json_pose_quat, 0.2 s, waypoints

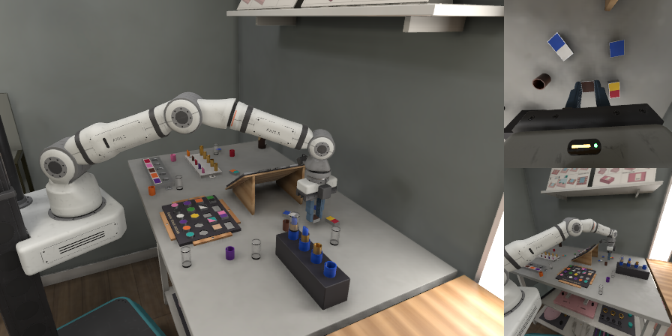R 545 -554 30, 0 0 -100, 97 -25 0, 23. Base. Camera -196 -1058 567, 63 66 -40, 72 -69 1
{"arm": {"position": [0.545, -0.554, 0.030], "rotation": [0.001, 0.792, 0.610, -0.001], "gripper": 0.023}, "base": [0.000, 0.000, 0.000]}

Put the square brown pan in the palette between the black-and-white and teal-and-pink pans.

{"arm": {"position": [0.535, -0.551, 0.059], "gripper": 0.019}, "base": [0.000, 0.000, -0.001]}
